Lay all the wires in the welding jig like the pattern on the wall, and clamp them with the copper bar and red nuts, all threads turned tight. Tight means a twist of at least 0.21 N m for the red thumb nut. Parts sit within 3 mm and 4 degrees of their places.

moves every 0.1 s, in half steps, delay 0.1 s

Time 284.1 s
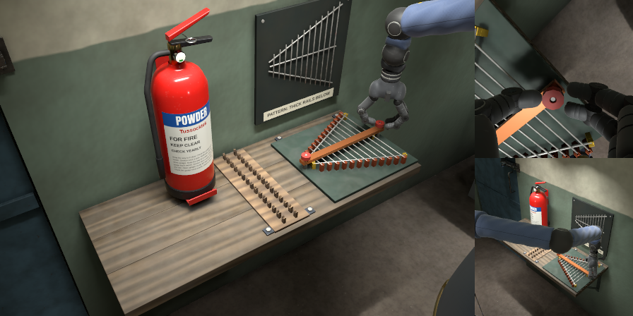C540 R617718555501600500599499484029t500474658i515525660m485525660e677581479

R501496498502444500500t500500499i500501501m500500499
R501498498502482500500t500505498i500498499m500498499
R500496498500502500500t500510496i500494497m500494497
R501496498500516500500t500514494i500490495m500490496
R503496497500548500500t500510495i500494497m500494497
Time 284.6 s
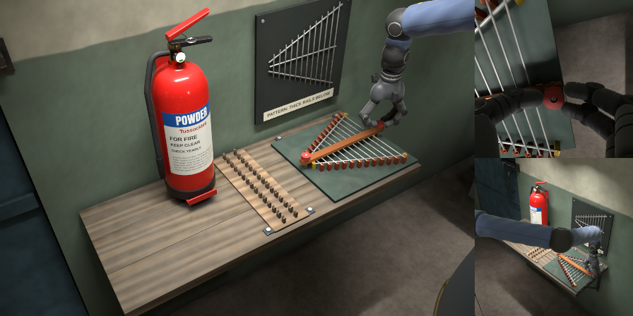C540 R617718555500600500596500527024t500475658i515522659m485521659e677580479

R503496497500582500500t500510496i500495499m500493498e493512504
R503496497500598502500t500509496
R503496497500602502500t500508497i500496499m500494498
R503498497500602502500t500507497
R503498497500602500500t500506497i500497499m500496498e493514504
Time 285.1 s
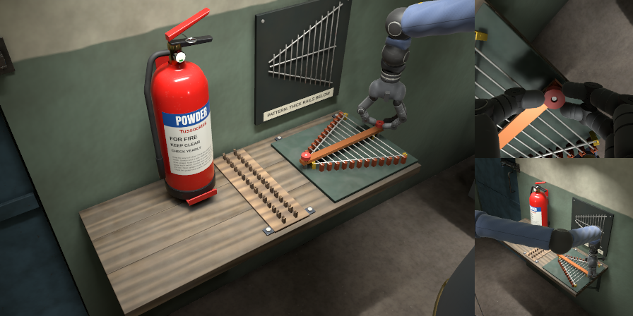C540 R617718555501600500592500462020t500477658i515519659m485519659e678582478

R503498497500604500500t500505497i500498499
R503498497500604502500t500505498m500497499
R503498497500602502500i500499500e496506501
R503498497500600500500t500504498
R501498498500600500500e494514501
